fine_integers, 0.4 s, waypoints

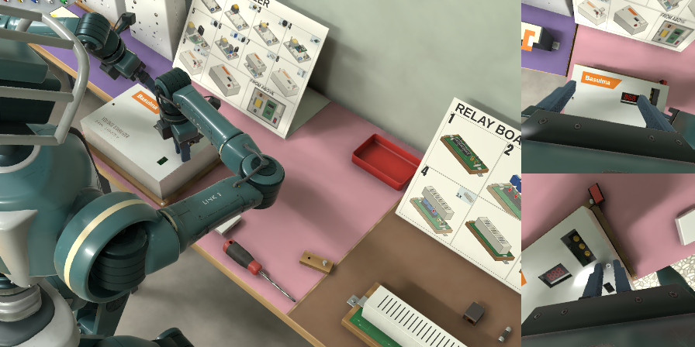R 410 41 87, 1 0 -100, -31 -95 0, 20. L 447 219 183, 43 -1 -90, 0 -100 1, 110. Base. Camera -229 -790 1214, 48 44 -76, 67 -74 0
40970,4129,8706,31021,-4913,91,1973,44687,21920,18298,30546,66,6864,11000,0,0,0

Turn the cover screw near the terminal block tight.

41105,3982,8706,30122,8918,82,1988,44681,21919,18292,30549,65,6858,11000,4,15,-1
